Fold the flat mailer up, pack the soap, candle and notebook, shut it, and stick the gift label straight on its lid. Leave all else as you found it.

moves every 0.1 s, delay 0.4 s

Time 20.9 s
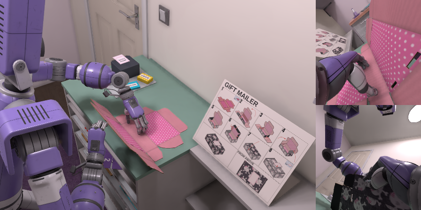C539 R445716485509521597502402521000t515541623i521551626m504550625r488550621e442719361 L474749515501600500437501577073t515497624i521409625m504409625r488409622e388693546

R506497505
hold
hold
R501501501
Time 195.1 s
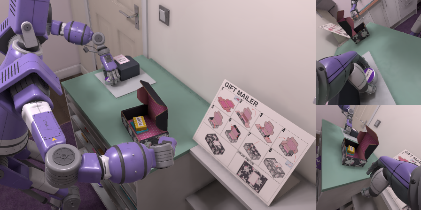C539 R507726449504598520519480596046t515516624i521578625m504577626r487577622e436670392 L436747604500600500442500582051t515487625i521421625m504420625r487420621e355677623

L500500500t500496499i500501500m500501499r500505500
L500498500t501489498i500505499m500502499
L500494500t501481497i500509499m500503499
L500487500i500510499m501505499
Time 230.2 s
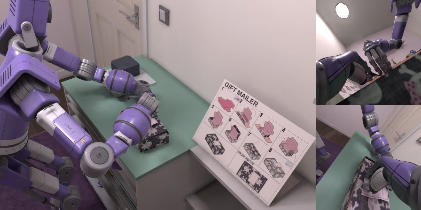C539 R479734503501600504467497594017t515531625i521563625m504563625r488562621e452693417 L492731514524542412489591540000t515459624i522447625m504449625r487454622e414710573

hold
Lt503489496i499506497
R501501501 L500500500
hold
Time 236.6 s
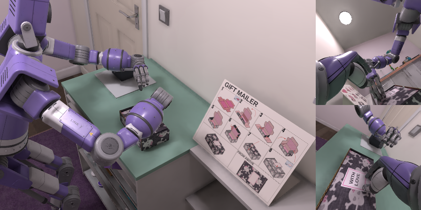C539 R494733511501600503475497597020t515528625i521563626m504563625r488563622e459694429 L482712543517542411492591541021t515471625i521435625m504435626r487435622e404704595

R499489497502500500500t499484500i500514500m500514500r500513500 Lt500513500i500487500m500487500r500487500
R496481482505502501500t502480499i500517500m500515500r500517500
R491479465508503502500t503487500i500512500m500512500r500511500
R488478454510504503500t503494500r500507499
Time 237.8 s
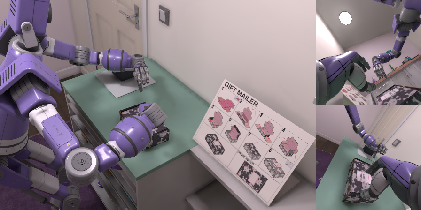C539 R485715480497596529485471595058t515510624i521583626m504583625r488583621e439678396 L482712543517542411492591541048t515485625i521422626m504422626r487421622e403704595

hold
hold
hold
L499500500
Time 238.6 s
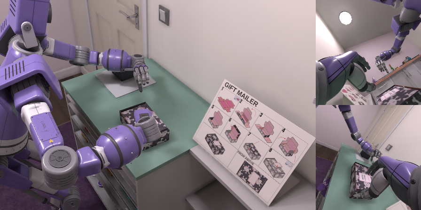C539 R484712473495594534488466593058t515510624i521583626m504583625r488584621e434671391 L482712543517542411492591541048t515485625i521422626m504422626r487421622e403704595

hold
hold
hold
hold
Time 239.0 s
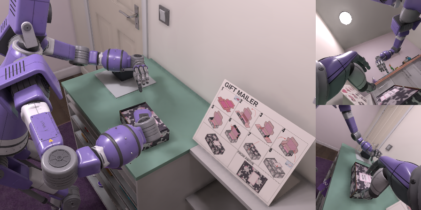C539 R483712473495594534488466593058t515510624i521583626m504583625r488584621e434670391 L481712543517542411492591541048t515485625i521422626m504422626r487421622e403704595

hold
hold
hold
hold
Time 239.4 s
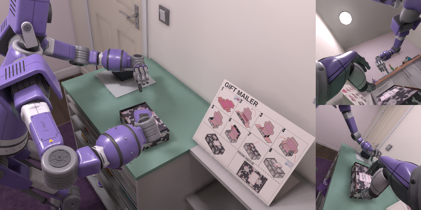C539 R483712473495594534488466593058t515510624i521583626m504583625r488584621e434670391 L481712543517542411492591541048t515485625i521422626m504422626r487421622e403704595

hold
hold
hold
hold
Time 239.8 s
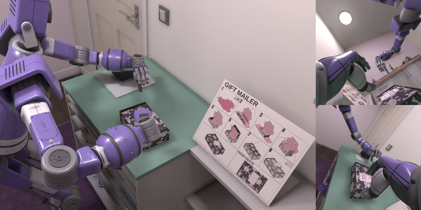C539 R483712473495594534488466593058t515510624i521583626m504583625r488584621e434670391 L481712543517542411492591541048t515485625i521422626m504422626r487421622e403704595

done
